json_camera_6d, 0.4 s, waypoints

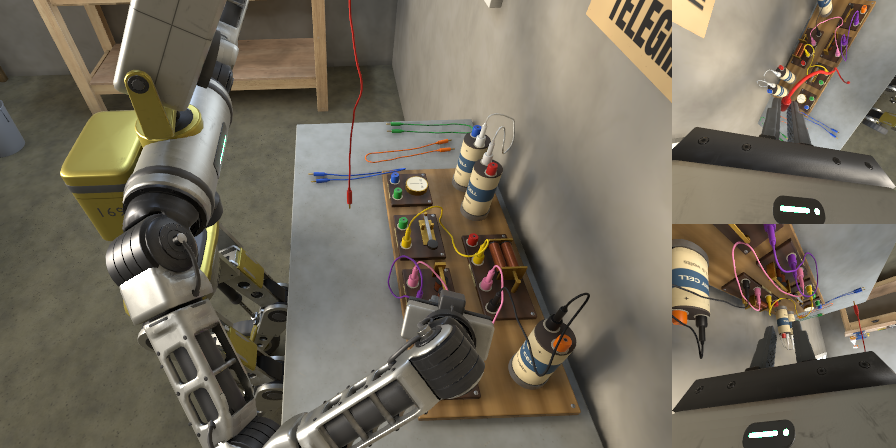R 170 128 664, 24 -10 97, -95 -22 21, 24. L 34 -452 740, 63 67 39, -78 58 24, 11. Base. Camera 845, -2 -66 -75
{"right": {"position": [0.170, 0.128, 0.664], "rotation": [-0.188, 0.972, 0.142, -0.953, -0.215, 0.214], "gripper": 0.024}, "left": {"position": [0.034, -0.452, 0.740], "rotation": [0.067, 0.456, -0.887, -0.777, 0.582, 0.241], "gripper": 0.011}, "base": [0.000, 0.000, 0.000]}

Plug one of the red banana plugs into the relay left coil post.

{"right": {"position": [0.170, 0.128, 0.664], "rotation": [-0.188, 0.972, 0.142, -0.953, -0.215, 0.214], "gripper": 0.024}, "left": {"position": [0.034, -0.452, 0.740], "rotation": [0.068, 0.457, -0.887, -0.777, 0.582, 0.241], "gripper": 0.000}, "base": [0.000, 0.000, 0.000]}
